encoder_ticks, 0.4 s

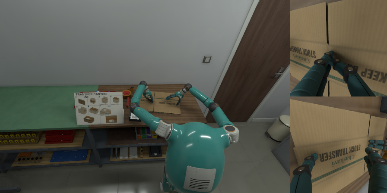R joints 101 23 -48 65 85 -82 -33, 577 119 61, -1 50 -87, -1 87 50, 119, tips 0 -63 149, 12 74 147, -12 74 147. L joints 78 70 -36 69 98 -95 -74, 582 352 31, 0 -37 -93, 1 93 -37, 0, tips 0 -20 140, 12 -20 157, -12 -21 157. Torso joints 396. Base. Camera -612 346 1135, 75 4 -66, 9 -100 4
3201,2311,1505,2783,3009,1119,1668,119,0,-63,149,12,74,147,-12,74,147,2940,2841,1638,2831,3165,967,1203,0,0,-20,140,12,-20,157,-12,-21,157,396,0,0,2048

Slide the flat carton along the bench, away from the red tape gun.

3167,2390,1525,2762,3070,1090,1522,126,0,-88,139,12,73,147,-12,73,147,2946,2789,1616,2939,3113,1013,1391,0,0,-32,129,12,2,153,-12,-14,156,395,0,0,2048
